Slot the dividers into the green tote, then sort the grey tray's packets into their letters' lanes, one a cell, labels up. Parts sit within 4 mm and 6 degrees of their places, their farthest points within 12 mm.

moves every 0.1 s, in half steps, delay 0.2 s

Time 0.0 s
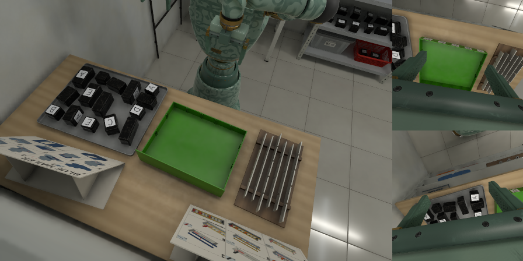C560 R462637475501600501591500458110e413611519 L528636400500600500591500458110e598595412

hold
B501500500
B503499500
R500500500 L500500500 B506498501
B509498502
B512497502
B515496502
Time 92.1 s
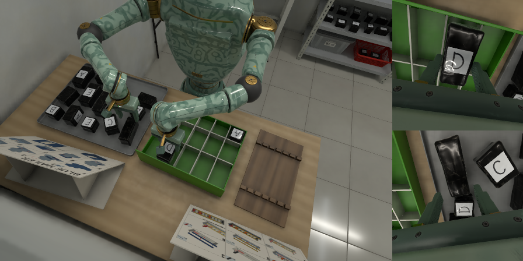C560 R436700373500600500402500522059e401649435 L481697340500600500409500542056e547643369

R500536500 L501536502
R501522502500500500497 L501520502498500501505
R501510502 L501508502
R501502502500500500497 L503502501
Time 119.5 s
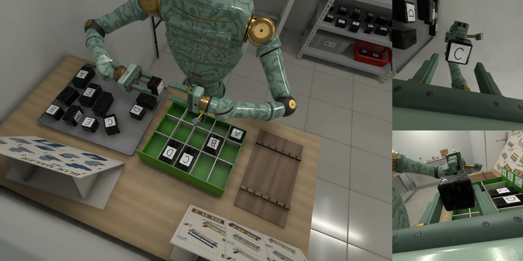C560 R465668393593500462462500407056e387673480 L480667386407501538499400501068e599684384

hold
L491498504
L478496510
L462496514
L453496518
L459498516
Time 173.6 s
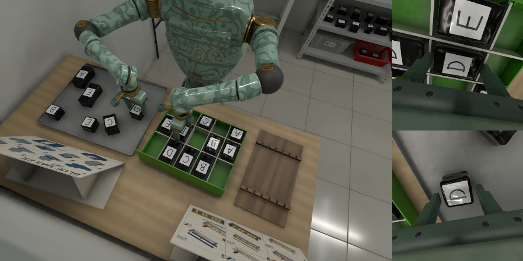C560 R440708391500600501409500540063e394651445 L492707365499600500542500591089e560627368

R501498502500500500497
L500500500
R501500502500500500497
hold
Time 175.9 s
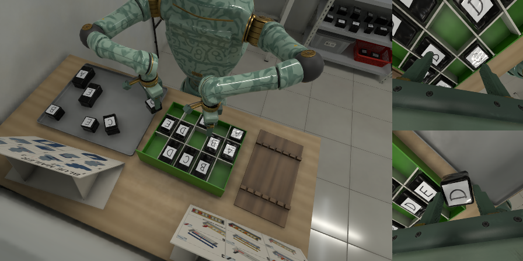C560 R468691388500600500460500591056e408648429 L525688363499600500474500596089e592617373

R605498492499576498500 L602470495502438499500
R604500494502576499500e583500455 L603470497501438497500e588504549
R593500495502570499500e576490465 L602472495501438497500e582508554
R580500495499562498500e569498473 L599472494499438498500e580526555
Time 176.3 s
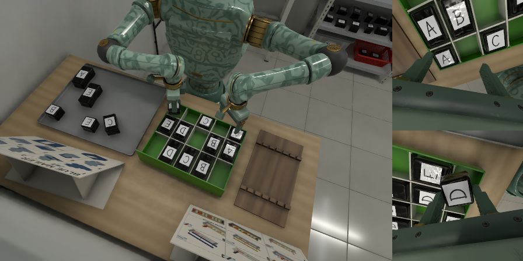C560 R488691387500600501508499600056e426651418 L544683361499600500438499579089e613618383

R558500496497544499500 L594474497499442498500e572538552
R537500498499528498500 L583476498501450497500e555536545
R517500498 L561482497501462497500e535526532
L537490498501476497500e519518517
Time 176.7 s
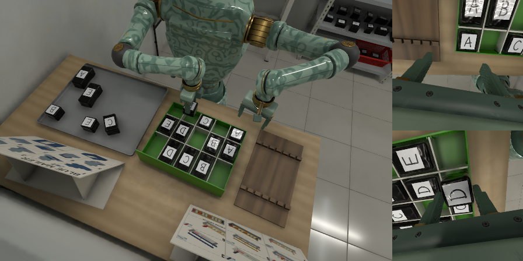C560 R501692385500600500542500591056e437652414 L565677360499600500410499544089e628625394

L517494498
R499498503500500500500 L506498499499496498500
hold
hold
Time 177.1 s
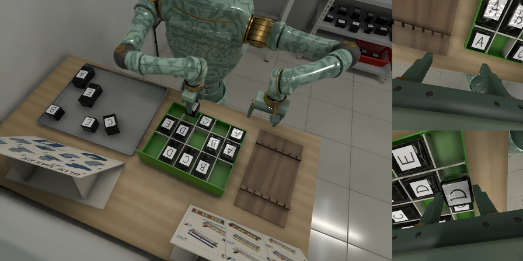C560 R501692385500600500542500591056e438652414 L568676360500600500407500537089e631627396

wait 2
R498506496
R497518493
R497534490
R498546492501500502500
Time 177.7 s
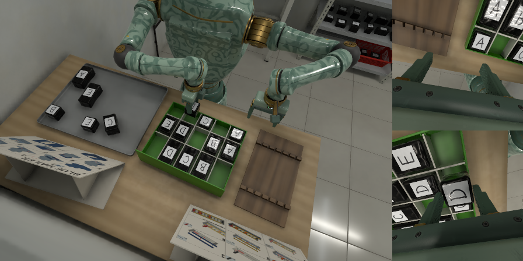C560 R501693385500600500542500591056e438653414 L568676360500600500407500537089e631627396

R499552498
R500552500 L501498502
R501538502
R501524502499500498505
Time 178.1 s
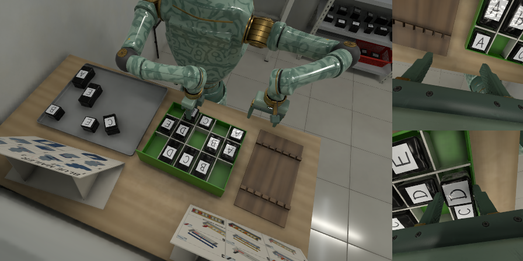C560 R501704383499600501542499591056e438659415 L568676360500600500407500537089e631627396

R500510500
R498502501500500500500
hold
hold
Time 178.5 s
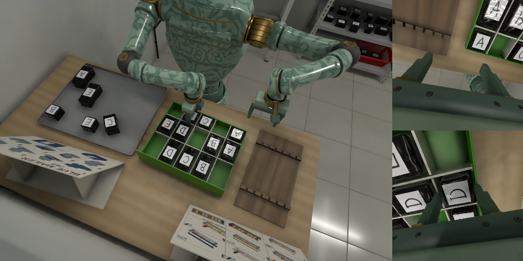C560 R501707383500600501542499591061e438662415 L568676360500600500407500537089e631627396

R501488502
R499476503
R490456503500496500500
R472446507500488500500
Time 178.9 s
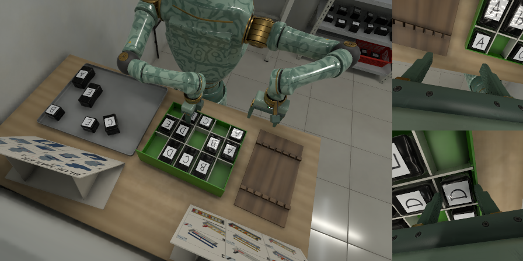C560 R501705384500600501542499591061e438660415 L568676360500600500407500537089e631627396

R439458516500474500500
R409482524500462500509
R392496525500458500500
R389500527500456500500
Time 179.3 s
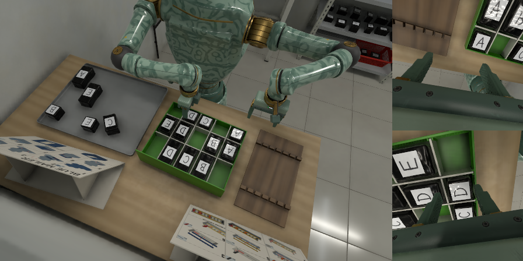C560 R489697386500600500526500597070e426654418 L568676360500600500407500537089e631627396

R390500529501454502500
R390498529501454502500
R391498528501454502500
R391500528501456502500
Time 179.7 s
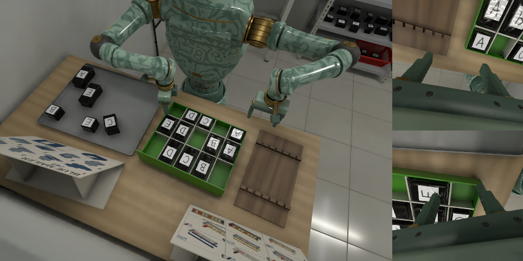C560 R466697392500600500493500600070e406651430 L568676360500600500407500537089e631627396

R389498527501456502500
R390498529501456502500
R391498528500454500500
R391498528501454502500
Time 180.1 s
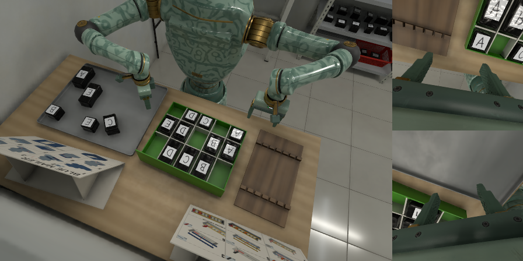C560 R443697398500600500462500592070e392646447 L568676360500600500407500537089e631627396

R389498527501456502500
R389498527501456502500
R391498528501454502500
R391498528499454503500
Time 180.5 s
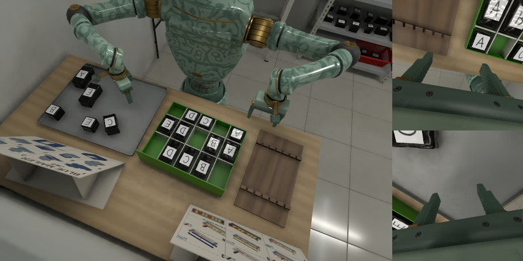C560 R423697403501600501437500578070e383643465 L568676360500600500407500537089e631627396

R391498528499456503500
R391498528501456502500
R398498527501458502500
R408496522501462502500
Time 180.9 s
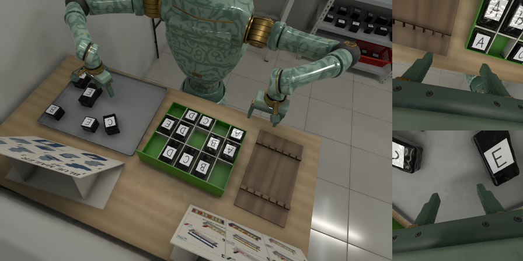C560 R400697409500600500415500553070e380641479 L568676360500600500407500537089e631627396

R433498517501470502500
R457498512501480502500
R480498505
hold
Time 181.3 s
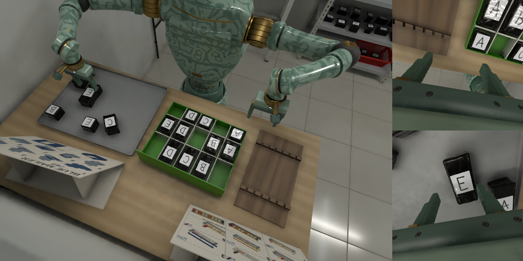C560 R383696414501600500405500531070e380640485 L568676360500600500407500537089e631627396

hold
hold
R503510501
R505522502500498500500
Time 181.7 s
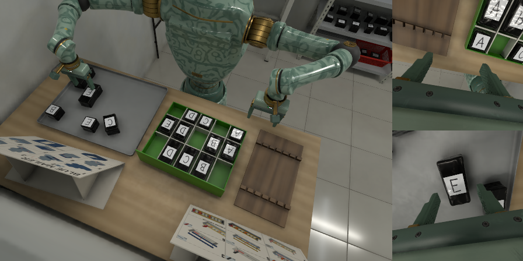C560 R382696414500600500404500529070e380640485 L568676360500600500407500537089e631627396

R507540501
R507548501499498498500
R505544502
R503530501
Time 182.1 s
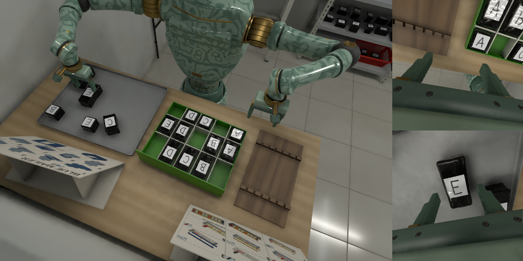C560 R383704414500600501404500528070e380643485 L568676360500600500407500537089e631627396

hold
R501502502
hold
R500500500498500501497
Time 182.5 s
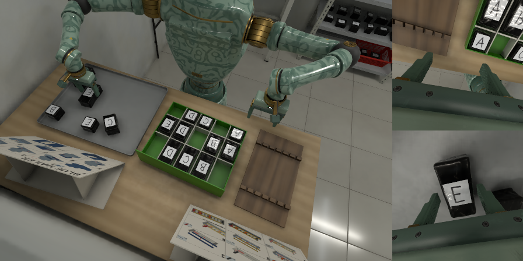C560 R383708414501600501404500528070e380644485 L568676360500600500407500537089e631627396

R500500500
R500500500500500500497
hold
R501498502500500500497
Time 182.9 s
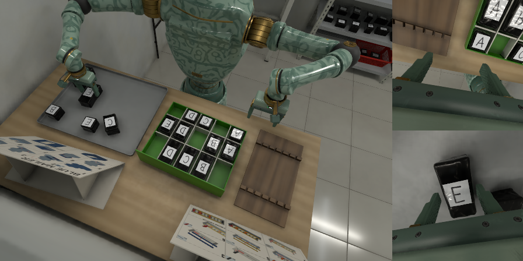C560 R383708414500600500404500528063e380644485 L568676360500600500407500537089e631627396

R501498502
R500498500500500500497
hold
R500500500500500500497
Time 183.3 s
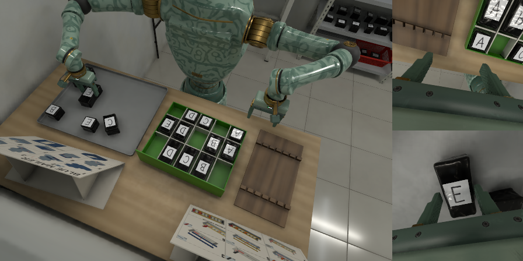C560 R383708414500600500404500528057e380644485 L568676360500600500407500537089e631627396

hold
R501500502500500500497
hold
hold
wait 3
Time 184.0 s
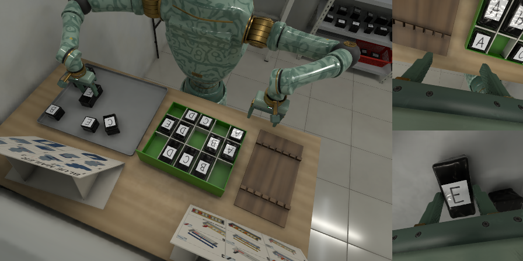C560 R383708414500600500404500528056e380644485 L568676360500600500407500537089e631627396

R501492502
R500480500
R500454500
R500428500
R514420489
R542436467501502502500
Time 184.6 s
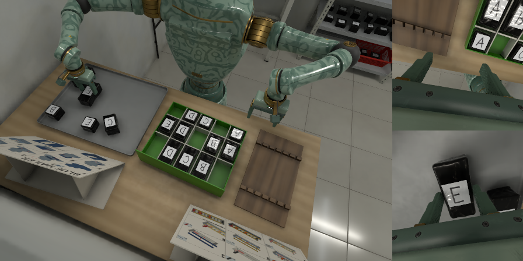C560 R383699414501600500404501528056e380642485 L568676360500600500407500537089e631627396

R567464445501504502500
R581486434500504500500
R587498431499504498500
R587502431499506498500
